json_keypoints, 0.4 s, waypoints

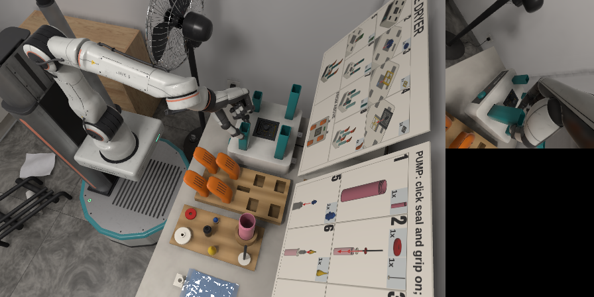R 595 62 154, 58 -15 -80, 8 99 -13, 21, tips 21 38 176, 21 96 178, 9 64 89, -15 61 79, -31 59 72. Base. Camera 731 -470 979, -19 46 -87, 95 30 -4
{"arm": {"points": [526.3, 80.3, 250.5, 593.8, 42.1, 156.8, 596.9, 82.4, 151.4], "thumb": [21.1, 37.9, 176.2], "index": [21.0, 95.8, 177.8], "middle": [9.5, 64.1, 88.9], "ring": [-14.7, 61.1, 79.4], "little": [-31.1, 59.3, 72.2]}, "base": [0.0, 0.0, 0.000]}

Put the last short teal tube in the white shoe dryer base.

{"arm": {"points": [527.3, 80.6, 241.0, 595.4, 49.9, 146.3, 597.4, 74.9, 142.9], "thumb": [23.4, 60.5, 170.0], "index": [24.8, 71.0, 170.8], "middle": [9.5, 64.1, 88.8], "ring": [-14.6, 60.8, 79.5], "little": [-30.2, 58.9, 72.9]}, "base": [-0.1, 0.0, 0.000]}
